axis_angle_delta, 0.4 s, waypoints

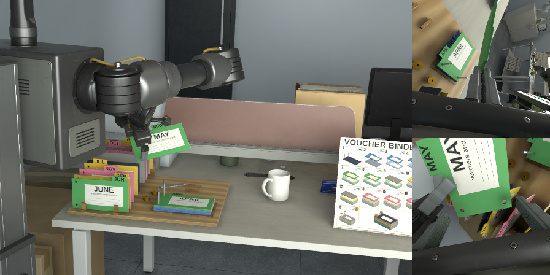R 517 -30 983, 59 41 -70, -41 -59 -69, 110. L 589 -20 999, -1 -86 -52, -58 -41 70, 3. Base. Camera -981 -973 1489, 87 41 -27, 43 -90 3

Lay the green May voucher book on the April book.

right position: 1.4 0.9 -2.0; rotation: 0.16 0.84 -0.51 0.1
left position: 0.0 0.0 0.0; rotation: 0.13 -0.68 -0.72 0.1; gripper: 0.0
base: 0.0 0.0 0.0
